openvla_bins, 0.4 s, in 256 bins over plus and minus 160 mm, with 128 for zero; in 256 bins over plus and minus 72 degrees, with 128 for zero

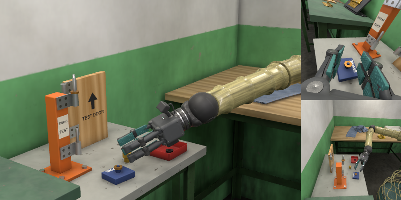R -56 128 1241, -87 46 -19, -33 -26 91, 42. Camera 555, -1 -96 -28

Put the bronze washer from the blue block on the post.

124 132 128 128 128 128 96
